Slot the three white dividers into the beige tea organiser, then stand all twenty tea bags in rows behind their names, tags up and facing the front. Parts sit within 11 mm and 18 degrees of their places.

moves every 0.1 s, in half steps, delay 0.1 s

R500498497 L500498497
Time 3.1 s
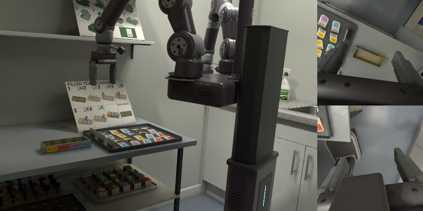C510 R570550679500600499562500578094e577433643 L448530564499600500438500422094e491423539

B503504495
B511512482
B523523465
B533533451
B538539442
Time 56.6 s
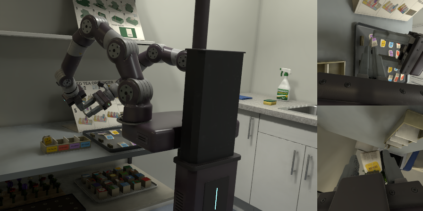C510 R416575624427558463565544438050e504496619 L412567618514570570575446539001e442474554

R560494548537466484500 L480486441480550538500
R564510560550454477500 L470498433476566546500
R565524569555450474500 L462506429473574548500
R564536575555448471500 L459512424470576548500
R562544578555446471500 L458516422469578546500
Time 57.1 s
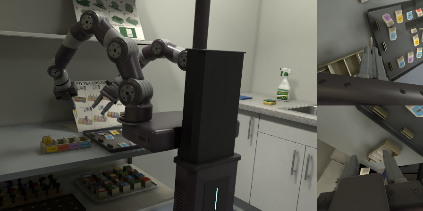C510 R431576637448579467585546477050e508491623 L405565603516584551598479504001e442470550

R558550576555444471500 L456520423469578543500
R550554572555444471500 L456526426467580540500
R541556566555446471500 L459532431466580538500
R533556558553448475500 L463536440468576535500
R523550543541458481500 L472544453476554524500
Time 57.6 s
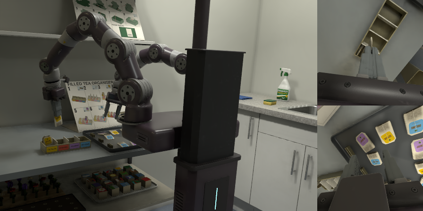C510 R444589656482598493590519539050e504497625 L393571584505598519579507440001e440472550

R514542527526472489500 L480544468484532516500
R506526513515488494500 L490530482491514509500
R503510505506496498500
L503500498
hold
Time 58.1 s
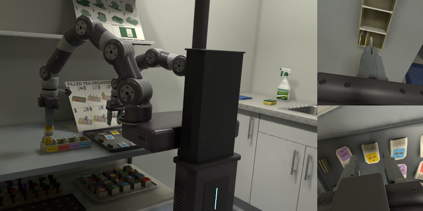C510 R447598662492599510580501560050e501502624 L388580577496600506559508419001e437475552

L502500499
R501508502 L502510499
R500522503503500500500 L503524498
R497538507 L504542499
R496548508 L504554499
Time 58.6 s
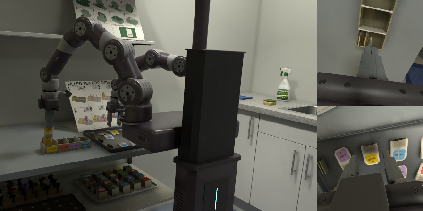C510 R447600663492599511580500560050e500504625 L388583577496600506559507420001e436477552

R499542506 L504556499
R500528503 L502546499500500503500
R500512500 L502528499
R502502499501502502477 L504514499501500502510
R504498499 L504502499501500502507
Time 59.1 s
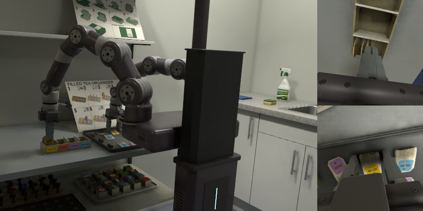C510 R446609664492599511580500560050e498511626 L388596577495600506559507420001e431484555

R504498499500500500500
L502496499500500500500
R502494499
R500476497498502501500 L502496499
R498456494495504503500 L503488500
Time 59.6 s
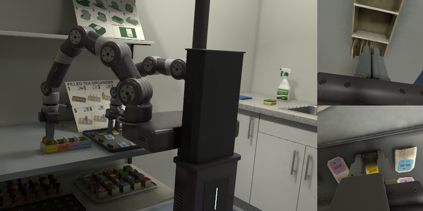C510 R446609664492599512580500560030e498511626 L388596577495600506559508420006e430484555

R487442482484518509500 L504458502502496499500
R477438470470534516500 L506432505507486495521
R462438456460544523500 L510430515515460487500
R452442446455546527500 L516442526522436480500
R441442436452548529500 L520448539527422472500
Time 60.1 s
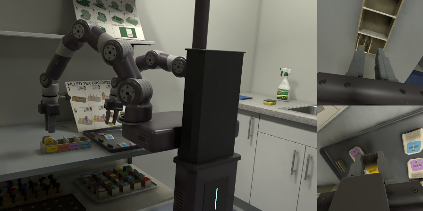C510 R441596658482598497590518540030e501504626 L389585578498599511569509428027e434478552

R433442429450546530500 L526450550531418468500
R427444427450546530500 L528448561535418466500
R424448423447544529500 L530448567535420463500
R424454426446544531500 L530450574535422459500
R427462434447542529500 L531456579537424455500
